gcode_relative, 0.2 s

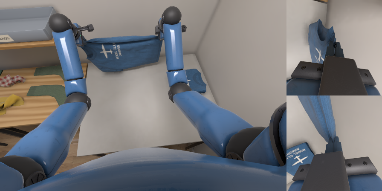R 748 -182 1080, 59 0 -81, 81 1 59, 4. L 746 259 1082, 59 0 -81, 81 1 59, 7. Base. Camera 96 -7 1563, 48 -5 -87, -11 -99 0

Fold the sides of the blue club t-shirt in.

T1 G91 G1 X-17.9 Y-0.4 Z-17.8 A0.0 B0.0 C0.0 S2.0
T2 G91 G1 X-18.7 Y-0.2 Z-17.7 A0.0 B0.0 C0.0 S7.9
